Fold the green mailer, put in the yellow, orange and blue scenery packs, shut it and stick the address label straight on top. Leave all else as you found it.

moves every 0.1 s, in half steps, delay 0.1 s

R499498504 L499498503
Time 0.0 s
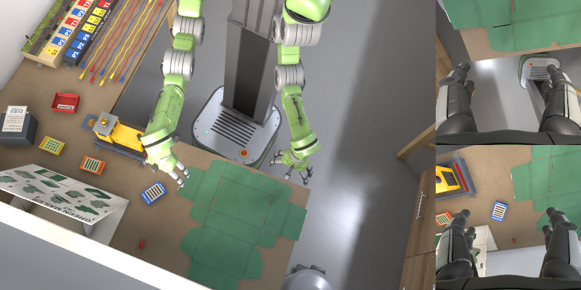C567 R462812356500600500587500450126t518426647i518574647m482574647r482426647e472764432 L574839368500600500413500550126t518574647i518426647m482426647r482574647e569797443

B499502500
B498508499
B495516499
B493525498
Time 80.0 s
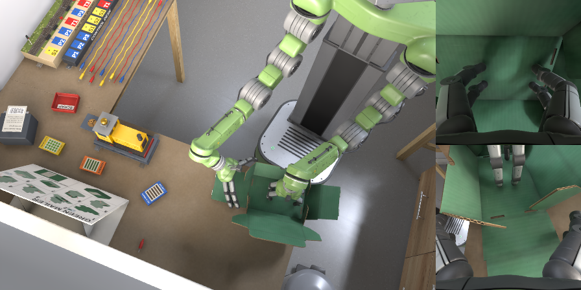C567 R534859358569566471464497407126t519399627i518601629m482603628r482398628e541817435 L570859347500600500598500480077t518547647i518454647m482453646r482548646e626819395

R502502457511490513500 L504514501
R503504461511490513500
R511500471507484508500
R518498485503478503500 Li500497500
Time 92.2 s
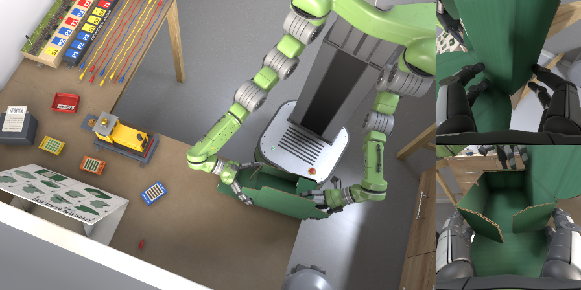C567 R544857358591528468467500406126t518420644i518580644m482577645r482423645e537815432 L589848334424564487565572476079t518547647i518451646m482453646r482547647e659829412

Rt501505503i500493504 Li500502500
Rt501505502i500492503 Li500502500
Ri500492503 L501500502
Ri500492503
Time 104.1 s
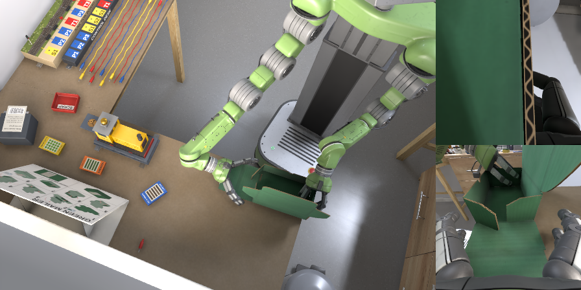C567 R536856359590530468467500406126t519412638i518588638m482588638r482412638e531811431 L592855334477564427595500470004t518511641i518491641m482491645r482510645e664836427

R475488520502510506500t500512507i500490507m500489507r500512507 L491502488502516499500
R466486525503512508500t500512507i500489507m500488507r500513507e503512533 L486502484500522500500r500463476
R465486526503512508500t500510504i500489506m500488505r500512505e501512532 L482502479500524500500
R467486527503512508500t500506502i500489504m500489503r500510503e503512533 L474502475500530500500
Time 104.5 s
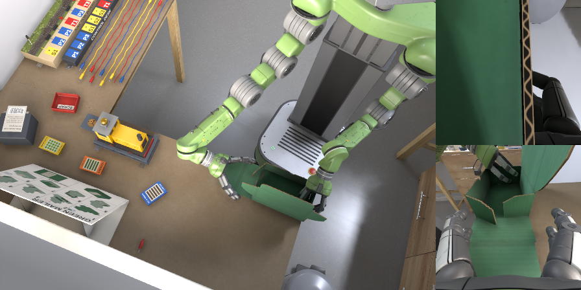C567 R531854363586534463460500408126t519424645i518579644m482578644r482424645e532812436 L590855332469564430591500459004t518511641i518491641m482491645r482510645e664836427

R470484528505512509500t500505501i500490502m500491502r500510501 L469502473500536500500e479502476
R474484533507512512500t500503501i500489501m500489501r500512501 L467502474500538500500
R476482534507510514500t500505500i500488500m500487500r500512500 L467502474500536500500
R481480535508510516500t500507500i500489500m500488500r500512500 L470500477500534500500
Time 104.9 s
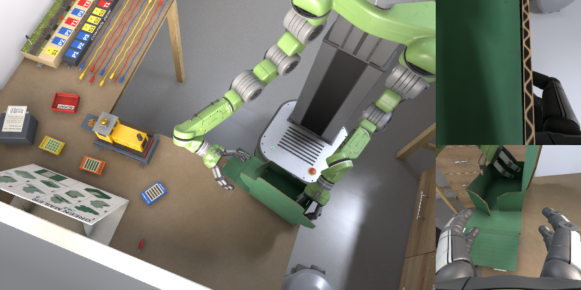C567 R524851369580542456452500412118t519431647i518564647m482564647r482438647e534815443 L583855326453564439579500439004t518511641i518491641m482491645r482510646e660836423

R483482536511510517500t500510500i500489500m500489500r500511500 L472500480500530500500
R491486535512510517500t500510500i500489500m500490500r500505500 L476500485500524500500
R496490531512508515500t500509500i500496500m500495500r500505500 L480502492500518500500
R506494528510508516500t500508500i500496500m500496500r500504500 L490502495500512500500
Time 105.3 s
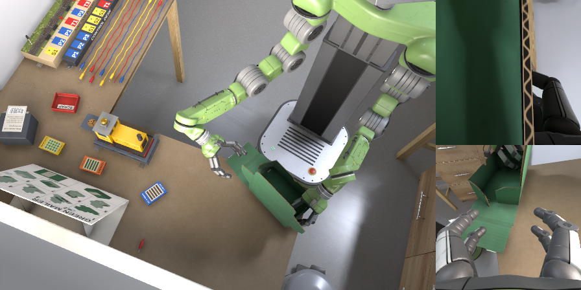C567 R521848376571554454445501416092t519443647i518551647m482550647r482449647e538815449 L577855323442564449566500425004t518511641i518491641m482491645r482510646e656835416

R511498526511508517500t500509500i500497500r500504500 L497504499
R518500521512508517500t500504500i500488500m500488500r500511500
R522502520514508516500t500499500i500499500m500499500r500501500
R526506518514508516500t500501500i500501500
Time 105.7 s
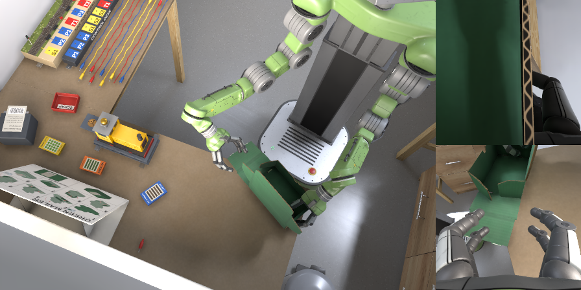C567 R523848381561566455440500420077t519451647i518544647m482543647r482457647e545817454 L576855322440564451563500423004t518511641i518491641m482491645r482510646e655835415

R528506518512508517500 Lm500535477
R530506517512506517500t500503500
R529508515514508514500
R531512510512508515500
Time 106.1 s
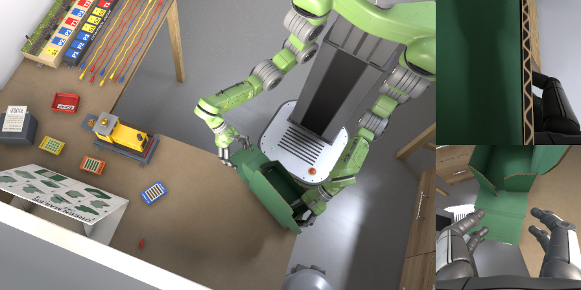C567 R528850384549576459436500423078t519453647i518547647m482547647r482453647e554819458 L576855322440564451563500423004t518511641i518491641m482491645r482510646e655835415

R533516503511506513500
R533518490505504507500
R529518481500502500500
R518514485
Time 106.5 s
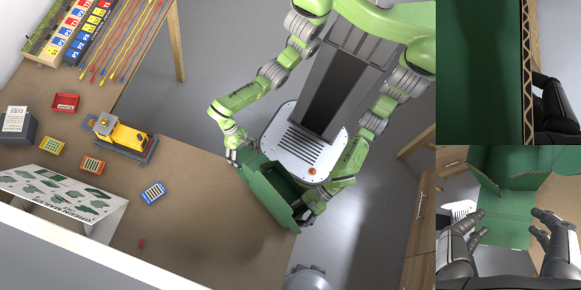C567 R534853384542582461432500426078t519453647i518547647m482547647r482453647e560822460 L576855322440564451563500423004t518511641i518491641m482491645r482510646e655835415

hold
hold
hold
hold
R525500480497508499500
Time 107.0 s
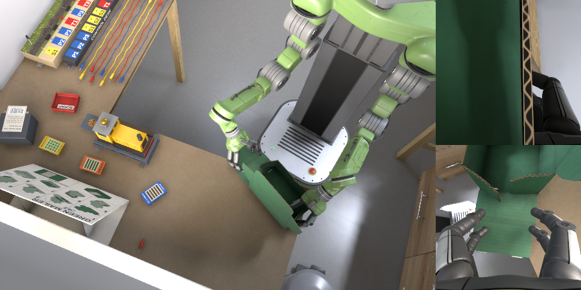C567 R536855382543581461432500426078t519453647i518547647m482547647r482453647e561823460 L576855322440564451563500423004t518511641i518491641m482491645r482510646e655835415

R547500460497516497500
R560500449496522495500e527526503 Le500498500
R558498449494522496500
R551500452494514496500
